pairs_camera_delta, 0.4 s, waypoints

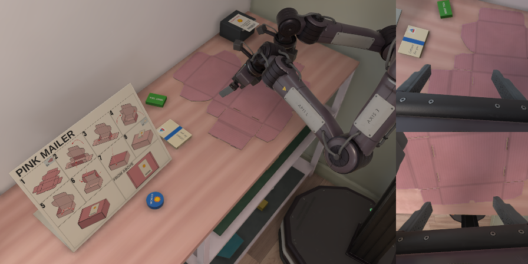R 273 -198 1338, 0 64 77, 56 -64 53, 110. L 115 -164 1303, -47 27 84, 55 -65 52, 110. Base. Camera 1076, 0 -64 -77

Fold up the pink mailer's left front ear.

R: position x=+0 y=+0 z=+0 | L: position x=+24 y=+60 z=-15 rotation rx=-6.2 ry=+4.8 rz=-8.8 | base forward=+0 left=+0 turn_left=+0.0
